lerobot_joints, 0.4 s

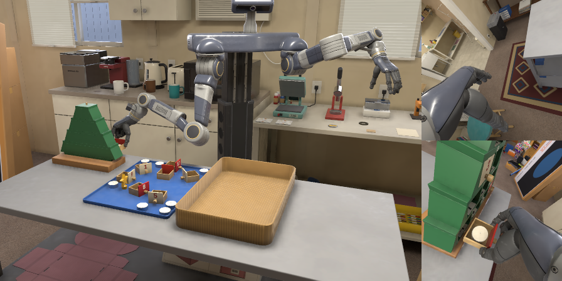R joints 48 30 83 107 -10 -74 -6, -49 -607 70, 23 -17 -96, -63 -78 -1, 31, tips 18 16 125, 18 78 126, 6 45 63, -10 43 56, -22 41 51. L joints 4 109 79 101 -75 -106 -100, 366 472 336, 0 0 -100, -100 0 0, 96, tips 15 12 123, 21 -106 124, 4 -106 125, -13 -107 122, -28 -104 102. Torso joints 617. Base. Camera 1631 -737 629, -90 31 -32, 32 95 0
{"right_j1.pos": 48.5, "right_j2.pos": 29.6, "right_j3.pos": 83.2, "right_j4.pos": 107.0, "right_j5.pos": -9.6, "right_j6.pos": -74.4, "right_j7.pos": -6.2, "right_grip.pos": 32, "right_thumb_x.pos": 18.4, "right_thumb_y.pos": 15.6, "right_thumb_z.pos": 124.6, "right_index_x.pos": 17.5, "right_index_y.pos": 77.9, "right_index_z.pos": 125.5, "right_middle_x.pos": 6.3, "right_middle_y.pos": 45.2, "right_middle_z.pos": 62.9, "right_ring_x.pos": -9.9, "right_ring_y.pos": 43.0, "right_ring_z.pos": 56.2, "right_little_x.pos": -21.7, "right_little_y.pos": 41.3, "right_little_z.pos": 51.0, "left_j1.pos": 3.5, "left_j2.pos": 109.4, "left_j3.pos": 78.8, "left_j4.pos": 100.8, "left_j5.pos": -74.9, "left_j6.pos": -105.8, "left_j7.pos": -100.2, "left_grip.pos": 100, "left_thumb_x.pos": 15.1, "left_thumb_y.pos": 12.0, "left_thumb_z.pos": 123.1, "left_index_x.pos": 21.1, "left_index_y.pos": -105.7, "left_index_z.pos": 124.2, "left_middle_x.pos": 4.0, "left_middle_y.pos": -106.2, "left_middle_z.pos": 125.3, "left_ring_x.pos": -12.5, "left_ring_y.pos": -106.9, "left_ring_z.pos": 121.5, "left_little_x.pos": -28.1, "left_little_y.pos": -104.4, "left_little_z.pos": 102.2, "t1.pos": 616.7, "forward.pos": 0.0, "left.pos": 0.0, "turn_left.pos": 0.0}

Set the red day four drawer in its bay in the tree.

{"right_j1.pos": 46.5, "right_j2.pos": 29.9, "right_j3.pos": 82.4, "right_j4.pos": 106.5, "right_j5.pos": -13.1, "right_j6.pos": -73.1, "right_j7.pos": -4.3, "right_grip.pos": 16, "right_thumb_x.pos": 20.7, "right_thumb_y.pos": 50.9, "right_thumb_z.pos": 114.5, "right_index_x.pos": 19.7, "right_index_y.pos": 43.1, "right_index_z.pos": 114.4, "right_middle_x.pos": 6.3, "right_middle_y.pos": 45.3, "right_middle_z.pos": 62.9, "right_ring_x.pos": -10.0, "right_ring_y.pos": 42.9, "right_ring_z.pos": 56.1, "right_little_x.pos": -21.3, "right_little_y.pos": 41.3, "right_little_z.pos": 50.9, "left_j1.pos": 3.5, "left_j2.pos": 109.4, "left_j3.pos": 78.8, "left_j4.pos": 100.8, "left_j5.pos": -74.9, "left_j6.pos": -105.8, "left_j7.pos": -100.2, "left_grip.pos": 100, "left_thumb_x.pos": 15.1, "left_thumb_y.pos": 12.0, "left_thumb_z.pos": 123.1, "left_index_x.pos": 21.1, "left_index_y.pos": -105.7, "left_index_z.pos": 124.2, "left_middle_x.pos": 4.0, "left_middle_y.pos": -106.2, "left_middle_z.pos": 125.3, "left_ring_x.pos": -12.5, "left_ring_y.pos": -106.9, "left_ring_z.pos": 121.5, "left_little_x.pos": -28.1, "left_little_y.pos": -104.4, "left_little_z.pos": 102.2, "t1.pos": 616.7, "forward.pos": 0.0, "left.pos": 0.0, "turn_left.pos": 0.0}
